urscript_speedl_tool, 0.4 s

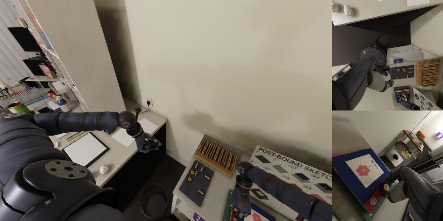R 368 747 120, 0 100 0, -27 0 -96, 14, tips 15 32 124, 23 61 125, 6 61 125, -10 40 63, -21 39 57. L -43 504 324, 87 49 -10, 48 -87 -6, 17, tips 15 -31 125, 24 -62 126, 6 -63 125, -10 -40 66, -21 -39 60. Base. Camera 808, 0 64 77, 100 0 0

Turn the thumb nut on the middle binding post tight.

speedl(in_tool([0.001, 0.001, 0.000, -0.01, 0.00, 1.13]), a=5) # right
rq_move(255) # right
set_thumb([-0.001, 0.002, -0.001]) # right
set_index([0.000, 0.000, 0.000]) # right
set_middle([0.001, -0.003, -0.002]) # right
set_ring([0.000, 0.000, -0.007]) # right
set_little([0.000, 0.000, -0.003]) # right
speedl(in_tool([0.000, 0.000, 0.000, 0.00, 0.00, 0.00]), a=5) # left
rq_move(211) # left
set_thumb([0.000, 0.000, 0.000]) # left
set_index([0.000, 0.000, 0.000]) # left
set_middle([0.000, 0.000, 0.000]) # left
set_ring([0.000, 0.000, 0.000]) # left
set_little([0.000, 0.000, 0.000]) # left
set_base([0.000, 0.000, 0.000])
